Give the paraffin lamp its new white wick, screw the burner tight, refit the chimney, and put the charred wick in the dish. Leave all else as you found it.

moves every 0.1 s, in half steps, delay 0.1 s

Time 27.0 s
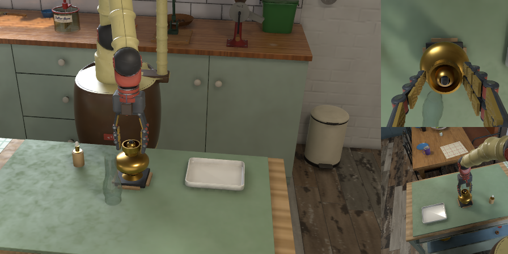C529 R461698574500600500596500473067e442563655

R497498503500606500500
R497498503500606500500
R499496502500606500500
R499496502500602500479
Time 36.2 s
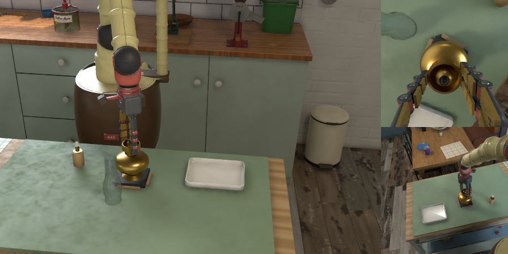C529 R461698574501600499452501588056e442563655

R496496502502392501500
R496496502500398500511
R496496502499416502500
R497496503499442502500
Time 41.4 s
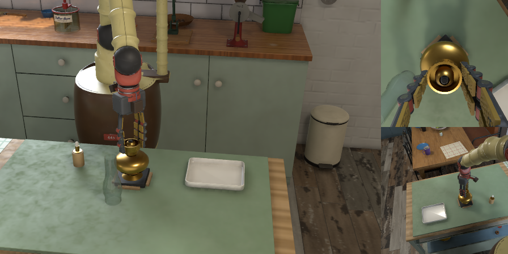C529 R461697574500600500564501577055e442563656

R497492503501394498500
R497492503501392498500
R497492503503392500500
R497492503502394501500
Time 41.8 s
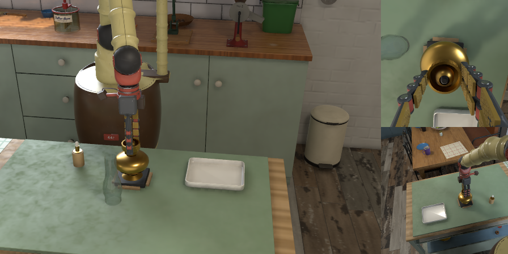C529 R461697574500600499490501599055e442563656

R497492503502394501500
R497492503501394498500
R497496503501394498500
R497498500500398500500
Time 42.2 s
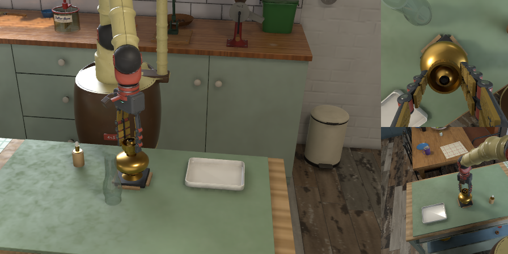C529 R461696574500600500416500554055e442563656

R499498502500416500500
R497496503500438500500
R497496503498466499500
hold
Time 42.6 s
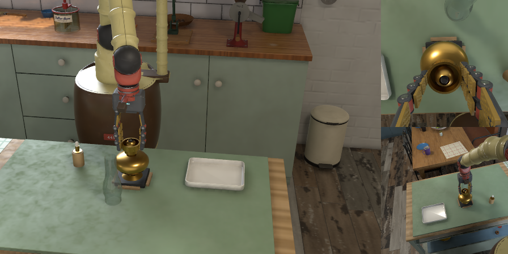C529 R461697574500600501400500504055e442563656

hold
hold
R499482502500506500500
R499466502500510500500
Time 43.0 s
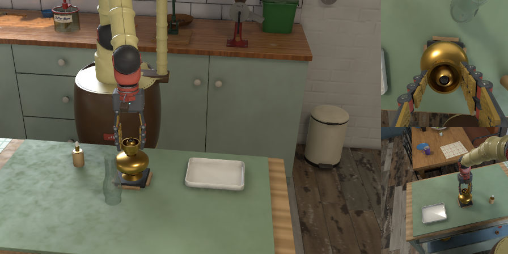C529 R461697574500600500400500499055e442563656

R497450503500514500500
R497442503500516500500
R497448503500516500500
R499462502500512500500
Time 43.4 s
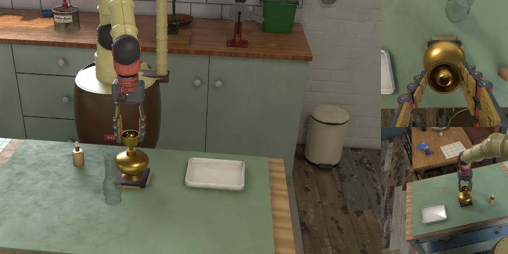C529 R461688574500600500400500509055e441560660

R499480502
Re504498485
hold
hold
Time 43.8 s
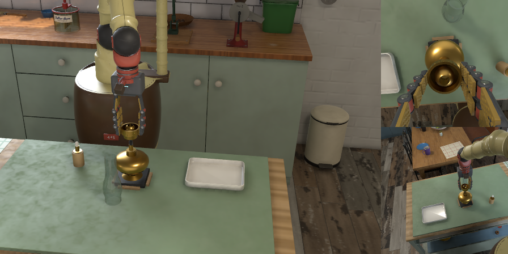C529 R461683574500600500401500514055e441558662

R504484514
R514478530500496500500
R531492557500490500500
R543518577500486500500
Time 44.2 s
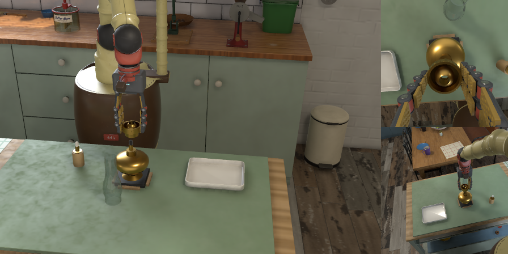C529 R463681577500600500401500513055e441556665

R546542580500486500500
R542562574501486498500
R534580562501488498500
R525590552501490498500
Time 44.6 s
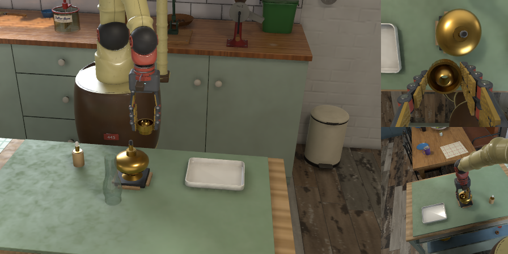C529 R473690593499600499400499503055e444555671

R516598537501492498500
R511600525
R504588514500498500500
R499568507
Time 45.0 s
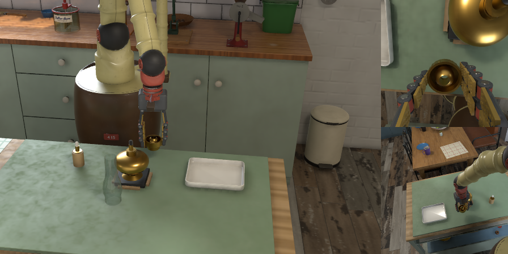C529 R477711601500600501400500497055e450562663

R497542503
R497524503
R497508503498500499500
R497500503
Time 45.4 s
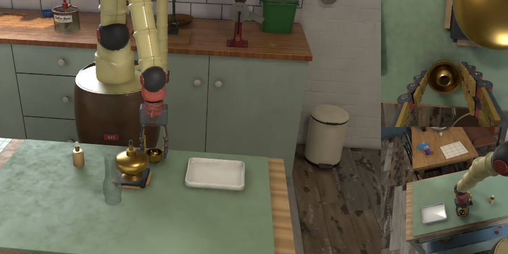C529 R478723601499600500400499497055e453568657

hold
hold
R499498502500500500515
hold
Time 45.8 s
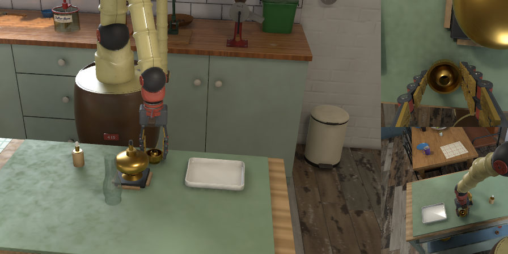C529 R478723602500600500400500497055e453568657

hold
hold
hold
hold
hold
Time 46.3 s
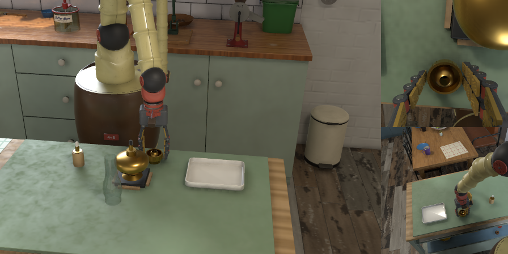C529 R478723601500600500400500497071e453568657

hold
hold
hold
R499482502
R499464502500500500463
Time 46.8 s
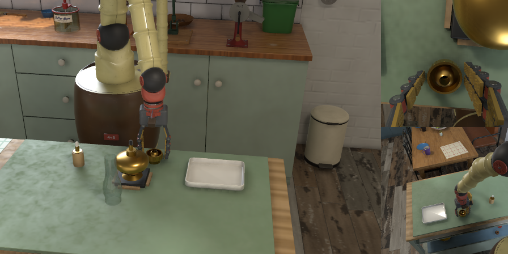C529 R478722602500600500400500497071e453567658

R497438500
R495422496
R490410487500504500500
R484410476500506500500
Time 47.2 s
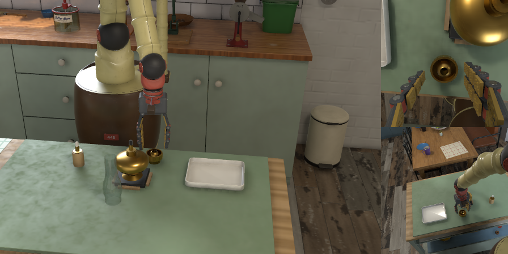C529 R477710601500600500400500497070e450562664

R474416460500508500500
R467424449503510500500
R463434438503512500500
R458444431500514500500
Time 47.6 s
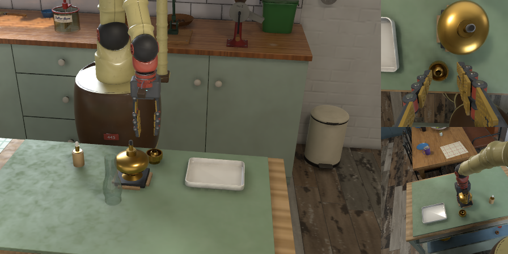C529 R471691590500600500400500505036e444557668

R455460432499514502500
R457472439499512502500
R469486453499508502500
R479498469500506500500
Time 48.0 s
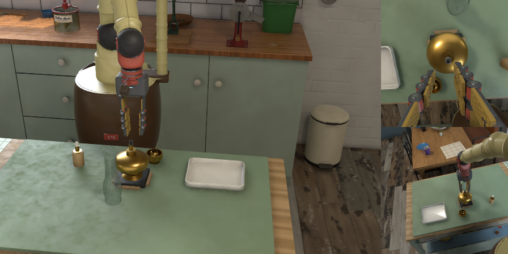C529 R463685577500600500401500513034e442558663

R489502488
hold
R497496503
hold
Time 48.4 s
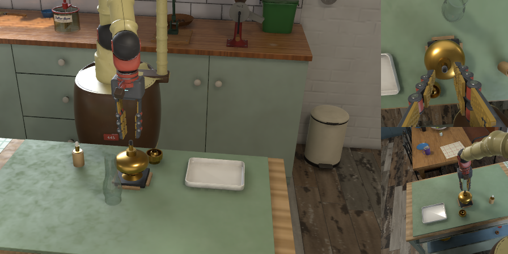C529 R461686574500600501401500515034e441559660

R499500502
R499510502
R499522502
R497534503
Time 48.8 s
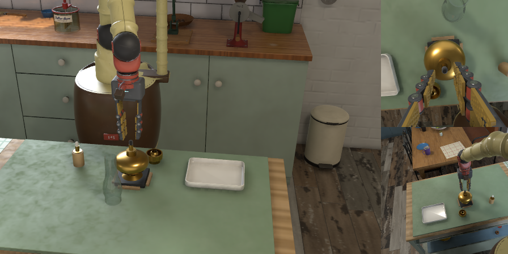C529 R461687574500600500401500515034e441559660

R497542503499500502466
R497534503
R497520503
R497506503
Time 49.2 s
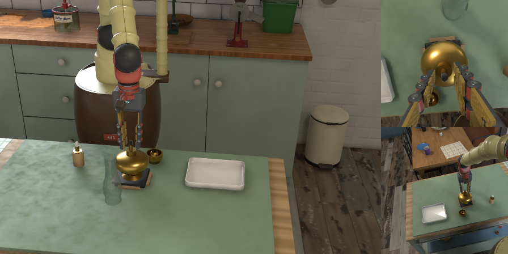C529 R461696574499600500401499515033e442562656

R497500503
hold
hold
hold
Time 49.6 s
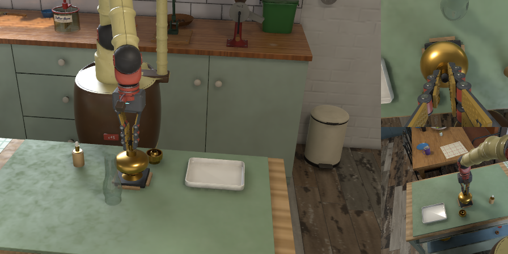C529 R461696574499600500401499515012e442563656

hold
R497480503
R499462502
R499442502
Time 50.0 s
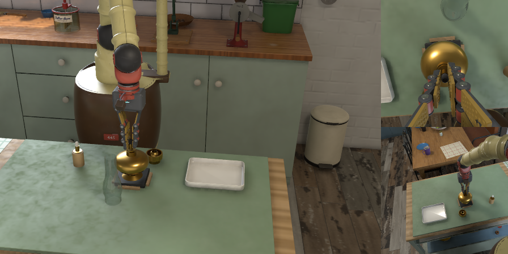C529 R461694574499600500401500515011e442562656

R499434502
R499440502
R497458503
R497476500
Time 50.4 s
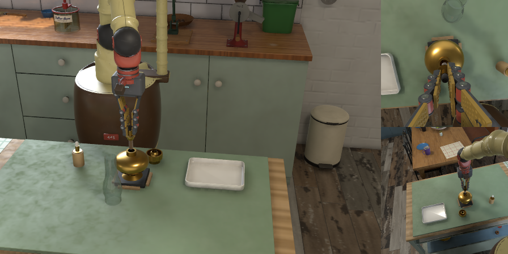C529 R461682574499600500401500515011e441558662

hold
hold
hold
R515492504494496498500
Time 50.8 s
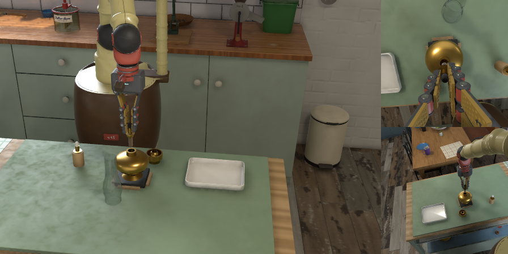C529 R461681574499600500401499515011e441557662

R536490507490492497500
R565502507487488497500
R589518506484484494500
R600530505482480493500
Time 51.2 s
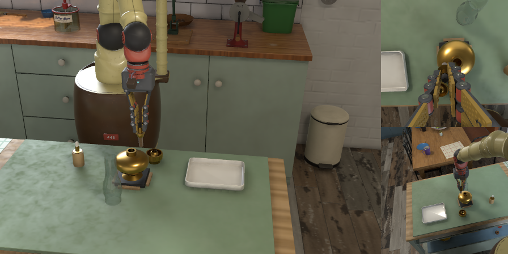C529 R474682575502600491400503506011e445557666

R601534506484480492500
R600538508485480490500
R600538508483482489500
R600540508483482489500
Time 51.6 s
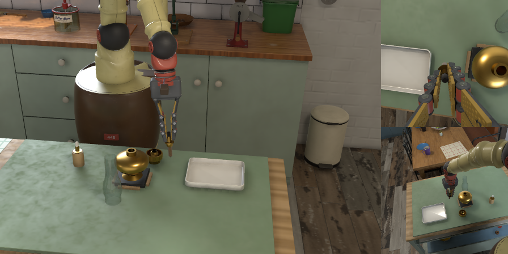C529 R494690576508598482400507493011e451559665

R600540508483482489500
R597540508483484489500e548524480
R591536506483486489500
R570528506486488488500
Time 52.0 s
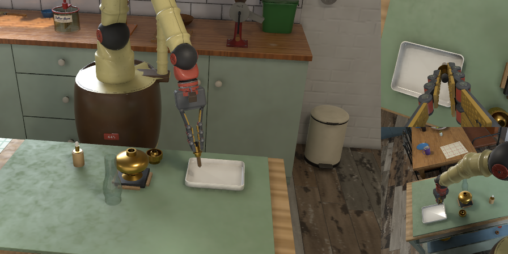C529 R516699577517594472403512480011e460563663

R545520506489492491500
R520506504
R503500503497498497500
hold
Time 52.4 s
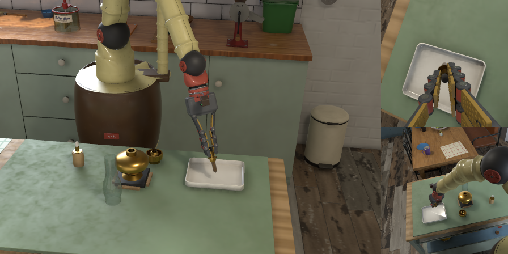C529 R525703577523591467405515474011e465566662

hold
R496502505495500496500
R494508511489500491500
R487516515480500486500
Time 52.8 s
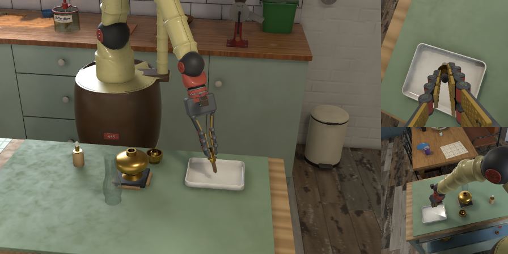C529 R525704578526589464405517473011e464566663

R486518517474500481500
R487524518473500480500
R489526517473500480500
R487528515473500480500
